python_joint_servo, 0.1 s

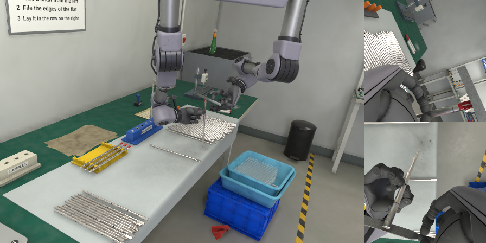R joints -16 -5 100 47 -108 89, 211 -48 254, -25 97 2, -27 -5 -96, 0, tips 15 35 109, 21 54 110, 5 45 62, -12 43 56, -28 40 51. L joints -2 -5 48 96 -68 -26, 268 -56 183, -26 -96 12, -91 28 31, 0, tips 17 -37 108, 21 -54 109, 5 -45 63, -12 -43 56, -28 -40 51. Torso joints 739. Base. Camera -940 415 646, 89 -27 -38, -24 -96 11
right.servo_j([-0.280, -0.083, 1.753, 0.813, -1.889, 1.550])
right.gripper.move(0.000)
right.move_thumb(0.015, 0.035, 0.109)
right.move_index(0.021, 0.054, 0.110)
right.move_middle(0.005, 0.045, 0.062)
right.move_ring(-0.012, 0.043, 0.056)
right.move_little(-0.028, 0.040, 0.051)
left.servo_j([-0.031, -0.091, 0.837, 1.682, -1.195, -0.458])
left.gripper.move(0.000)
left.move_thumb(0.017, -0.037, 0.108)
left.move_index(0.021, -0.054, 0.109)
left.move_middle(0.005, -0.045, 0.063)
left.move_ring(-0.012, -0.043, 0.056)
left.move_little(-0.028, -0.040, 0.051)
torso.move(0.739)
base.move(0.000, 0.000, 0.000)

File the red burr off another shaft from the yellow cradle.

right.servo_j([-0.243, -0.064, 1.726, 0.840, -1.899, 1.555])
right.move_thumb(0.018, 0.052, 0.100)
right.move_index(0.020, 0.038, 0.098)
right.move_middle(0.005, 0.046, 0.062)
right.move_ring(-0.012, 0.043, 0.057)
left.servo_j([-0.030, -0.090, 0.827, 1.681, -1.194, -0.462])
left.move_thumb(0.019, -0.051, 0.102)
left.move_index(0.020, -0.038, 0.097)
